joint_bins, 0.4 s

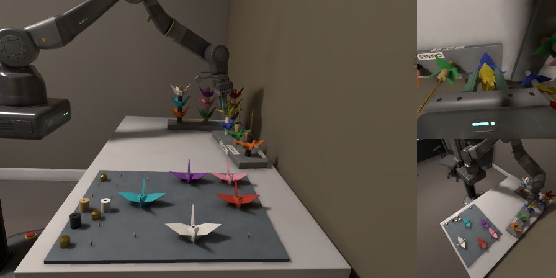R joints -18 66 51 -3 51 10, 767 152 128, 21 3 -98, -16 99 0, 35. Torso joints 529. Base. Camera 598 -1026 381, 9 95 -31, 99 -7 7

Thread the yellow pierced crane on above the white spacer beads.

128 127 128 128 129 128 111 128 128 128 128
